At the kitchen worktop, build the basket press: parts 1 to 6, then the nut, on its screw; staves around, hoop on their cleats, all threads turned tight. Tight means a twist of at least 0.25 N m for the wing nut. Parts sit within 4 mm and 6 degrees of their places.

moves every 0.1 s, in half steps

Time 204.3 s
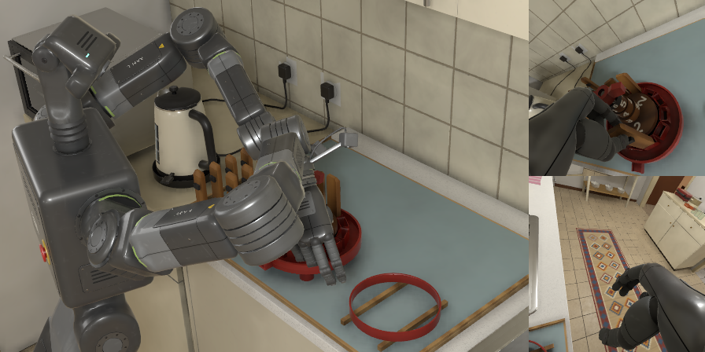C532 R513729537528596501501500400058t515510625i523584625m506583626r490540566l478539559e486671490 L497746614500600500465500406001t516465624i517443626m507455563r489457556l478458551e454676658

L497498503
L495498505
hold
hold
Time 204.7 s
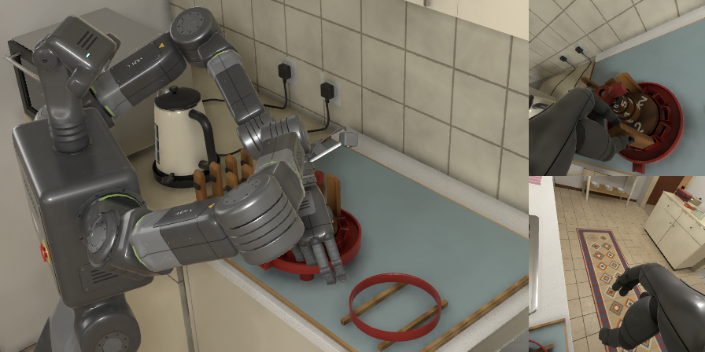C532 R513729538528596500501500400058t515510625i523584625m506583626r490540566l478539559e486671490 L497746615500600500465500406001t516465624i517443626m507455563r489457556l478458551e454676659

L498498501
hold
L499500502500498500500
L501506504504494501500e508512492
L503512505506492502500e514522487
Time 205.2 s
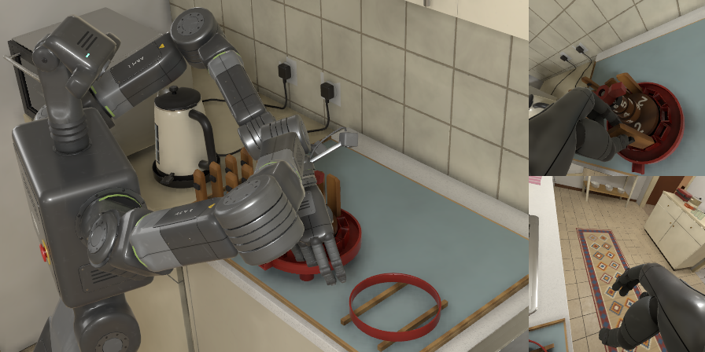C532 R513729538528596500501500400058t515510625i523584625m506583626r490540566l478539559e486671490 L497746615500600500466500406001t516465624i517443626m507455563r489457556l478458551e454677658

L501522504506494502500e518538495
L499526502e518548503
L498530501e515546506
L498530501e513544506
